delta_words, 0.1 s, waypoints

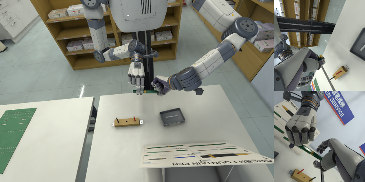R -47 516 436, -13 85 -50, 9 -50 -86, 34, tips 15 22 124, 24 71 126, 7 71 125, -10 40 66, -21 39 59. L 31 545 425, -64 75 -14, 3 -16 -99, 0, tips 37 -61 113, 20 -42 63, 5 -40 64, -10 -37 59, -22 -37 55. Base. Camera 755, -9 76 64, 99 11 0

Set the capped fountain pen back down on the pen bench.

R up 1 tipaway 0 close 9t500504500i500495500m500495500r500500499l500500500 L right 1t493480484i500501503m500500500r500500501l500500500 B500500500
